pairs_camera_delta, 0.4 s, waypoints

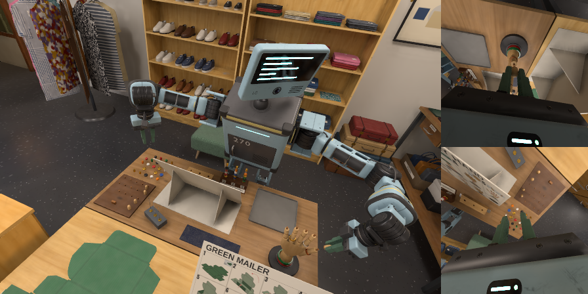R -315 -31 941, -10 79 61, -88 21 -42, 25. L 389 354 763, -50 57 66, -41 51 -75, 14. Base. Camera 1703, 10 -79 -60

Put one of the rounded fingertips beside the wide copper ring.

R: position x=+0 y=+0 z=+0 rotation rx=+0.4 ry=-0.3 rz=+0.2 | L: position x=-14 y=+11 z=+15 rotation rx=+0.0 ry=-0.1 rz=+0.0 grip=-14 | base forward=+0 left=+0 turn_left=+0.0
